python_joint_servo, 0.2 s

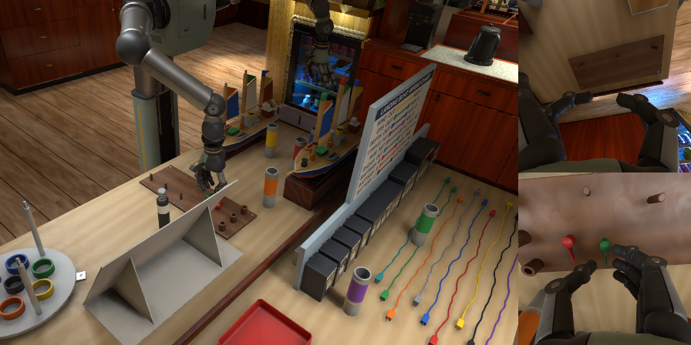R joints 92 53 -124 83 -59 5 -52, 532 -415 879, -1 0 -100, -99 12 1, 23, tips 0 -21 145, 23 19 146, 0 19 146, -23 20 147. L joints 118 38 -130 91 -68 21 115, 581 291 1070, 0 0 -100, -91 43 0, 32, tips 0 26 129, 23 -103 129, 0 -24 131, -23 -103 129. Torso joints 831. Base. Camera 1187 -1312 1726, -38 72 -57, 86 51 7
right.servo_j([1.606, 0.921, -2.159, 1.456, -1.021, 0.080, -0.901])
right.gripper.move(0.023)
right.move_thumb(0.000, -0.021, 0.145)
right.move_index(0.023, 0.019, 0.146)
right.move_middle(0.000, 0.019, 0.146)
right.move_ring(-0.023, 0.020, 0.147)
left.servo_j([2.060, 0.660, -2.262, 1.590, -1.183, 0.373, 2.002])
left.gripper.move(0.032)
left.move_thumb(0.000, 0.026, 0.129)
left.move_index(0.023, -0.103, 0.129)
left.move_middle(0.000, -0.024, 0.131)
left.move_ring(-0.023, -0.103, 0.129)
torso.move(0.831)
base.move(0.000, 0.000, 0.000)

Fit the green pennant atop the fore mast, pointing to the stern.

right.servo_j([1.605, 0.918, -2.158, 1.453, -1.022, 0.081, -0.900])
right.move_index(0.023, 0.019, 0.147)
left.servo_j([2.060, 0.660, -2.262, 1.589, -1.183, 0.374, 2.001])
